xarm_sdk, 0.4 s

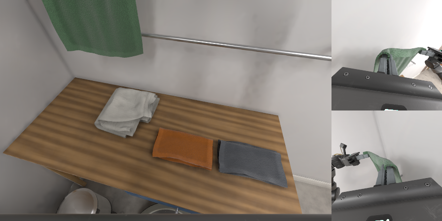R 523 108 1644, 70 72 -2, 72 -70 -3, 3. L 575 331 1644, 64 -76 -2, -76 -65 2, 3. Base. Head 0 52. Camera 126 1 1520, 61 0 -79, 0 -100 0
right.set_servo_cartesian([522.9, 108.3, 1643.5, -128.5, -88.1, -5.7])
right.set_gripper_position(23)
left.set_servo_cartesian([574.7, 330.8, 1643.9, 137.0, -88.2, -6.8])
left.set_gripper_position(21)
base.move(0.0, 0.0, 0.0)
head.move(0.0, 52.1)

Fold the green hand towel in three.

right.set_servo_cartesian([521.8, 107.8, 1644.6, -126.5, -88.2, -7.7])
right.set_gripper_position(21)
left.set_servo_cartesian([573.9, 330.1, 1645.0, 136.3, -88.2, -5.9])
left.set_gripper_position(7)
base.move(-0.1, 0.0, 0.0)
